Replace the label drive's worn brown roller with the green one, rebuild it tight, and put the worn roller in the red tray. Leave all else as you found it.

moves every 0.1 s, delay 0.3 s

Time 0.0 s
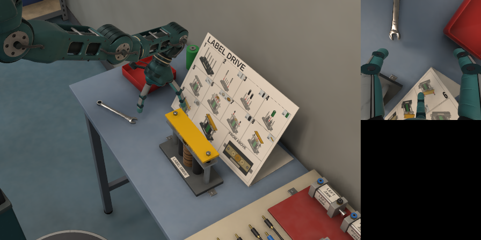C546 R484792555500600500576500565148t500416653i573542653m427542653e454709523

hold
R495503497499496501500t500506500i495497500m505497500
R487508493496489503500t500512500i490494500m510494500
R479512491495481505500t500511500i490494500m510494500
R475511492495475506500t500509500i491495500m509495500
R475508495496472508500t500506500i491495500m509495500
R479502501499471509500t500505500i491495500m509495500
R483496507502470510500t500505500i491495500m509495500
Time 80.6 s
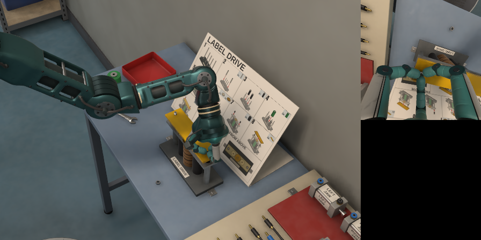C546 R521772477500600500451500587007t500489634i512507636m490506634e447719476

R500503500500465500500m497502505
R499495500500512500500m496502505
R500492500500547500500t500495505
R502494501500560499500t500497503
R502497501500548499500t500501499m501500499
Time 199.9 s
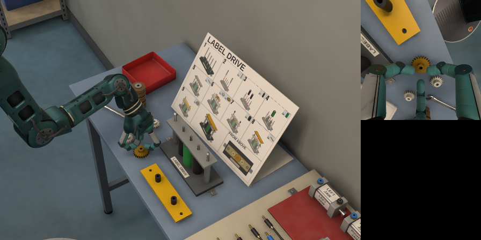C546 R469801509500600500413500549028t500477636i519511636m480511636e405739474

R500510500
hold
hold
hold
Ri501500500
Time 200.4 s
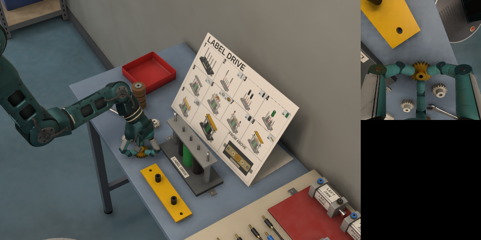C546 R469808509500600500413500549028t500477636i519511636m481511636e406738474

hold
Rm500500501
Rt500501501
Rt500503500i498499500m502499500
Rt500505500i496498500m504498500
Rm504497500
Rt500504500i496498500m504498500
Rt500503500i496498500m504498500
Rt500503500i496498500m504498500
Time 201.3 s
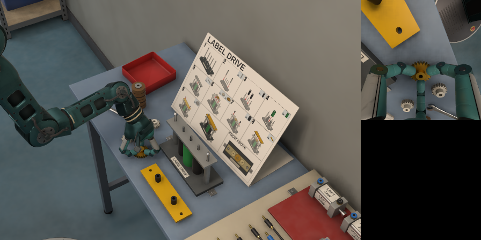C546 R469808509500600500413500549022t500481636i517510636m483510636e406738474

Rt500500499i499499499m501499499
Rt500502498i496498497m504497497
Rt500504496i493496494m507496494
Rt500505497m508495495
R501498500t500506497i492496495m508495495
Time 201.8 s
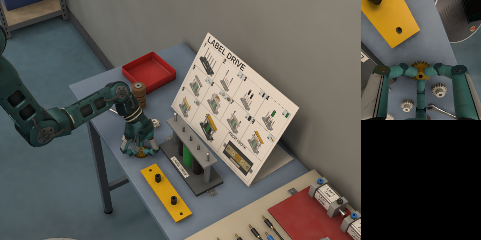C546 R469808509500600500413500549016t500483636i514508636m486508636e406738474

R501486500i493496496
R501473500
R504459498t500505497
R509450497
R517448495
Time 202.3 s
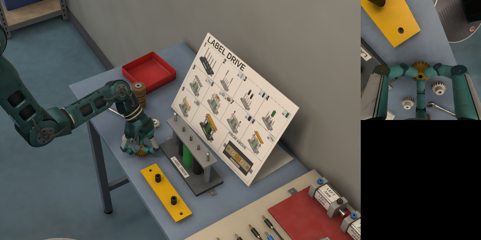C546 R470803509500600500413500549015t500484636i513508635m486508636e406739474

R525452493
R533458490
R539464488
R545471486
R548478485
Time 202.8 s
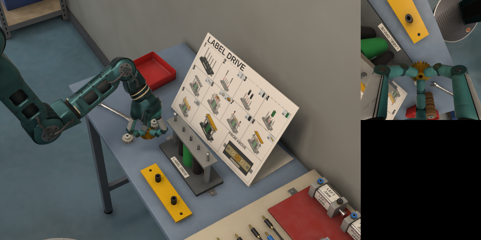C546 R480778506500600500413500549014t500484636i513508635m486508636e413737477

R548488485
R544496486
R533503490
R520507494
R508506497
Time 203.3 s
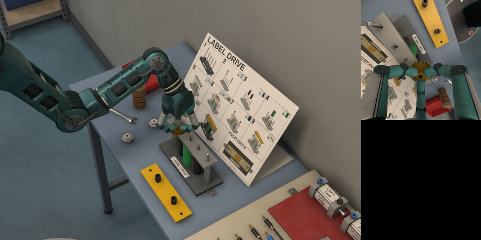C546 R504769499499600500413499549015t500484636i513508635m486508636e431729480

hold
hold
R500499501
hold
hold
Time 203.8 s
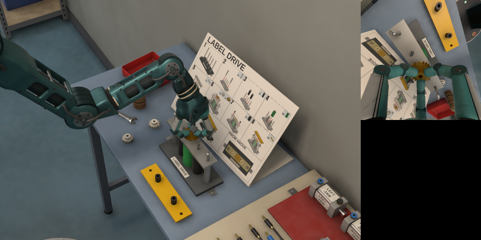C546 R509771497500600500413500549014t500484636i513508635m486508636e434727480

hold
hold
R499500500
R499501500
R499503500
R499504500
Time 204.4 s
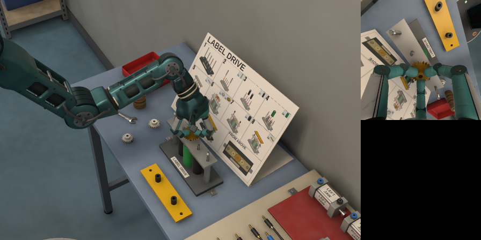C546 R509771497500600500413500549014t500484636i513508635m486508636e434727480

R499505500
R500505500m508494494
R500505500
R500505500
R500505500
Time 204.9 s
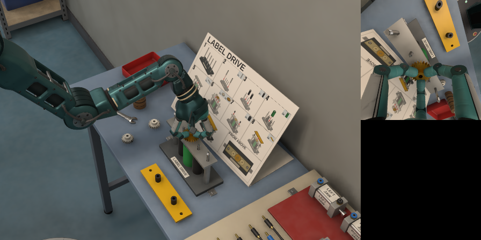C546 R509774497500600500413500549014t500484636i513508635m486508636e434728480

R500505500
R500505500
R499505500
R499505500
R500503500i493495496m508494494
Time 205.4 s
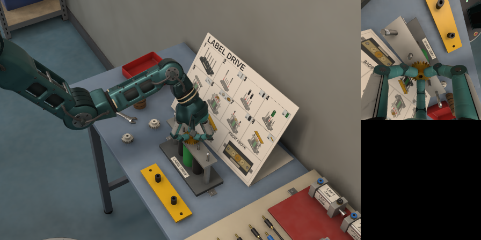C546 R509777497500600500413500549014t500484636i513508635m486508636e433728480

Rm508494494
Rm508494494
Rm508494494
R500501500t500504498i495496497m506495496
Rt500501499i498499499m502498499
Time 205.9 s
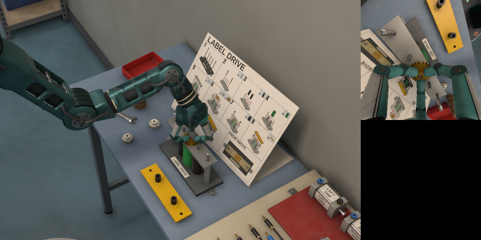C546 R509778497500600500413500549017t500483636i514508636m486508636e433728480

Rt500499500i501500500m499500500
Rt500498500i501501500m499501500
Rt500498500i502501500m498501500
Rt500497500i502501500m498501500
Rt500497500i503502500m497502500
Rt500497500i503502500m497502500
Rt500497500m497502500
Ri503501501
R500499500m498501501
R499489501500499500500t500499501
R495478503500498500500t500501501m500500501
R483475509500495500500i500500501
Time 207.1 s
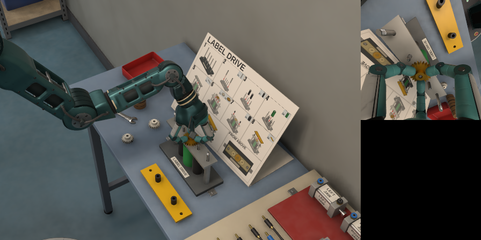C546 R509778497500600500413500549025t500479635i518510635m482510635e433728480

R469480515500493500500
R457490521500491500500
R452501524500489500500
R451511525500488501500
R452517525500487501500
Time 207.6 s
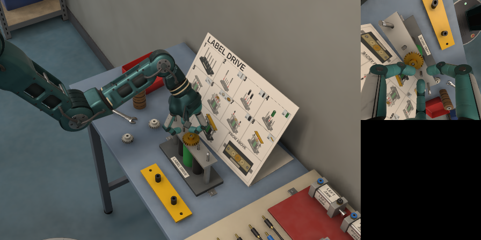C546 R500769501501600500409501542026t500479636i519511637m481511636e426732480

R454522524500487501500
R455526523500487501500
R458531521501487501500
R462536519501488501500
R469540515500489500500
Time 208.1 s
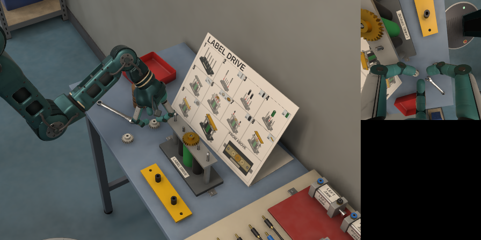C546 R475776514501600499402501520026t500479636i519511637m482511636e408738476

R478541512500491500500
R487535507501494500500
R494525503501496501500
R498513500
hold
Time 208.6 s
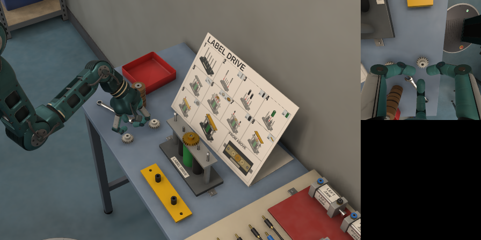C546 R458796523500600499400500501026t500479636i519511637m482511636e400739471

hold
hold
hold
R500509500500501499500
R500517500
R500520500500502500500
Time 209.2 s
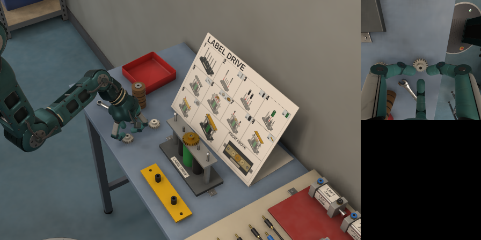C546 R457800523500600500400500498026t500479636i519511637m482511636e399740471

R501516500
R500510500
hold
hold
Rt500499501
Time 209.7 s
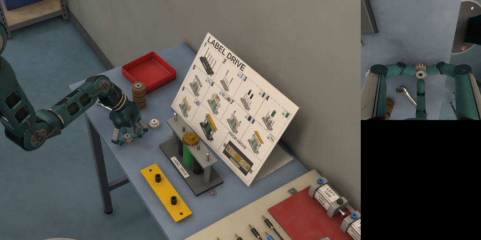C546 R457808523500600500400500501026t500479636i519511637m482511636e400739472

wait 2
Rt500504500i495497499m504498500
hold
Rt500504500i500500499m504498500
Rt500499500i499499499m500500501
Rt500501499i496498497m503498498
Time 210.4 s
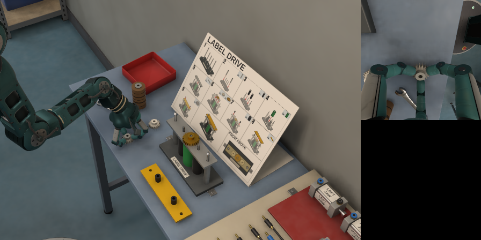C546 R457808523500600500400500501022t500481636i517510637m483510636e400739472

Rt500504497i492496496m506497496
Ri492496496m507496495
Rt500502499i497499499m503498498
R501493500500501500500t500502499
R502482499500502500500i497498498m503498498
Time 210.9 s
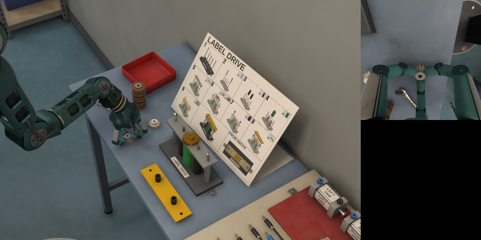C546 R457808523500600500400500501016t500483635i513508634m486508635e400739472

R507470496500504500500
R515461491500507500500
R523458486500509500500t500503498
R529461482500510500500i496497497m504497497
R534466480500511500500t500504498i495497497m505497497
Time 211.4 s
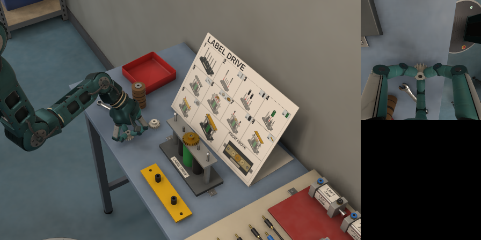C546 R459800522500600500400500505015t500483636i513507635m486508635e401739471

R537470478499512500500t500503498i496497497m504497497
R539473477499513500500t500504498i495497497m505497497
R540475476500513500500t500503498i496497497m504497498
R541478475500513500500t500502499i497498498m503498499
R541481474499513500500
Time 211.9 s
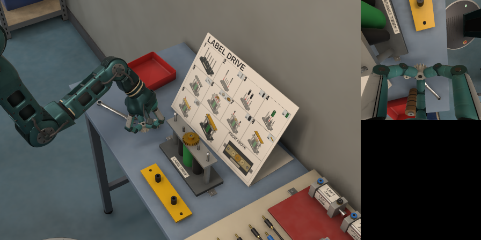C546 R476781512500600500403500525015t500483635i513507634m486508635e410737476

R542483474499512500500m503497498
R543485474499511500500m503498498
R542490474500510499500
R540495475500509499500
R532502480500507499500t500503498i496497497m504497497
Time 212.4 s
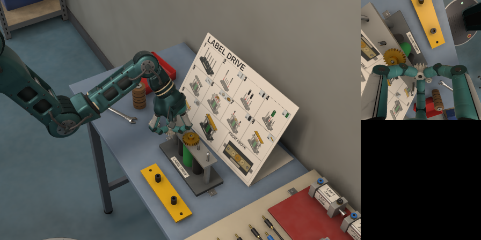C546 R498770498500600500411499546015t500483635i513507635m486508635e428731478

R521507488500505499500t500504497i495497496m505496496
R510509494m505496496
Rt500503498i496497497m504497497
Rt500502499i497498498m502497498
Rm502497498
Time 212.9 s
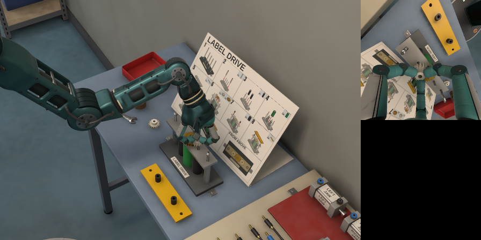C546 R514771488500600501418499557015t500483635i513507634m486508635e438726477

Rm502497498
Rm502497499
Rm502497499
Rm502497499
Rm502497498
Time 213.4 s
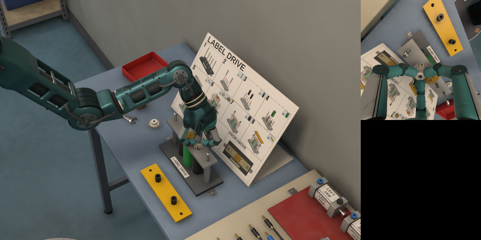C546 R514771488500600500418500557015t500483635i513507634m486508635e438726477

R499501500499497500500m502497498
R499503500499490500500m502497498
R499505500500489500500i497498498m502497498
R499505500501494500500i497498498m502497498
R499505500i497498498m502497498
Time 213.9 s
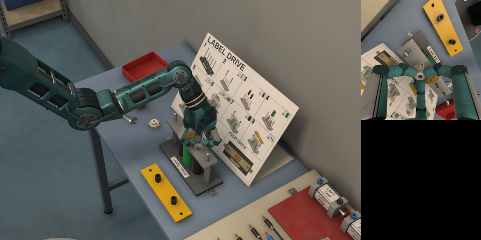C546 R514772488500600500416501555015t500483635i513507634m486508635e437726477

R500506500m502497498
R500506500i497498498m502497498
R500506500i497498498m502497499
R500505500i497498498m502497499
R500505500m502497499
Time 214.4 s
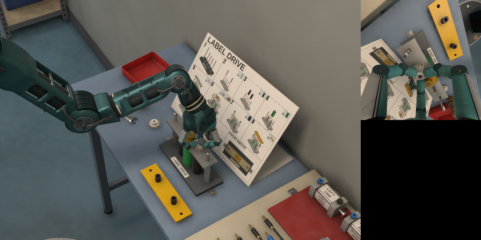C546 R514775488500600500412500548015t500483635i513507634m486508635e436727476

R500505500m502497498
R500506501i497498498m502496498
R500505501i497498498m502496498
Rm502497498
Ri497497497m502496498
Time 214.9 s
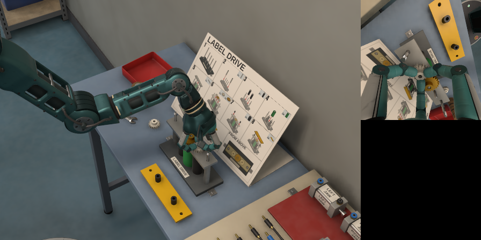C546 R514777488500600500412500548015t500483635i513507634m486508635e436727476

Rt500503499i496497497m503496498
R500501500t500504498i495496496m504495497
Rt500502499i497498498m502498499
Rt500499500i500500501m500500501
Ri501500500m499501500
Rt500498500i502501500m498501500
Rt500498500i502501500m497501500
Rt500498500i502501500
Rt500498500
Rt500498501m498501501
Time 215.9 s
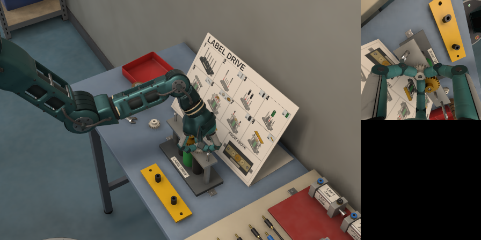C546 R514778488500600500412500548019t500481635i514508634m485509635e436727476

R500494500
R500482500
R499467503i501501500
R496456507i502501501
R489455516t500500501m499501501
R481462527i502501502
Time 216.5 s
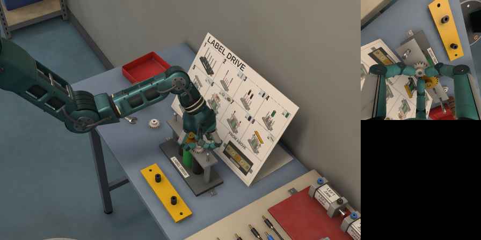C546 R514771488501600500412500548023t500479636i516509635m483510636e436727477

R474476538
R471491544499501501500
R470505546
R470515545500501501500
R471523542
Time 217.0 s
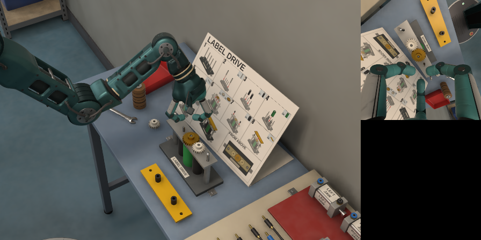C546 R504755503501600500412501548025t500479636i518510636m482510636e435726484

R473529539
R475533537501501500500
R477537534
R479542531500501500500
R482546527500501500500
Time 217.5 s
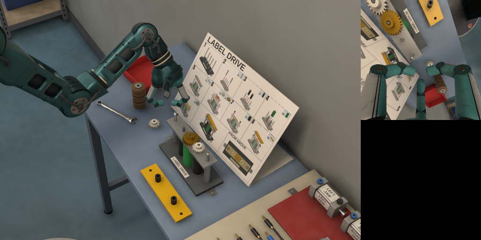C546 R489768525500600500413500549025t500479636i518510637m482510636e426728492

R486547522
R490547516
R493541510
R496531504501501500500
R499518501
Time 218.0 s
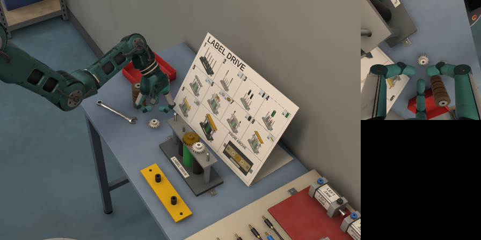C546 R480791538500600499414501551025t500479636i518510637m482511636e422727497

R500507500
hold
R500500500
hold
hold
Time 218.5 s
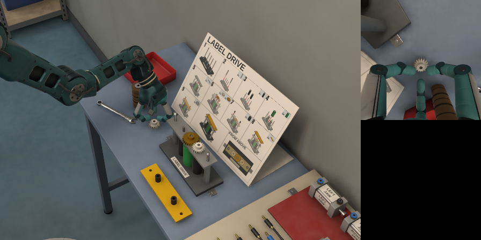C546 R479800540500600500414500551025t500479636i518510637m482511636e423726499

hold
R500509500
R500517500
R500519500
R500516500
R500510500
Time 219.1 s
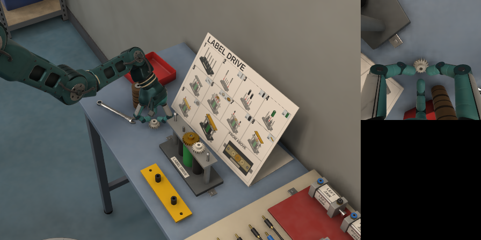C546 R479804540500600500414500551025t500479636i518510637m482511636e424724501

hold
hold
Rt500499500
hold
Ri501501500
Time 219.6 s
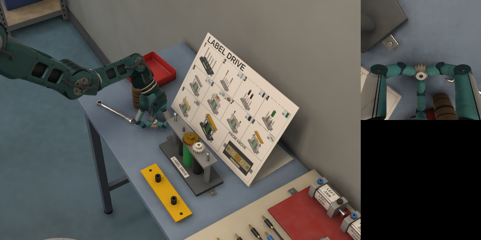C546 R479808540500600500414500551025t500479636i518510636m482510636e426723502

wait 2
Rt500505500i496498500m504498500
hold
Rm504498500
Rt500504500i496498500m504498500
Ri496498500m500500501
Rt500500499i498499499m502499499
Rt500502497i495497496m505497496
Rt500504496i493496494m509495494
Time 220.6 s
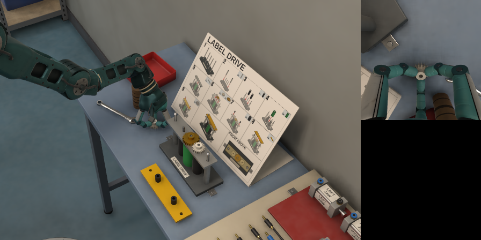C546 R479808540500600500414500551016t500484637i514508637m485508637e426723502

R501493500
R501480500500499500500m507496495
R502465497
R504453493500498500500
R508448488500497500500
R511448484500497500500
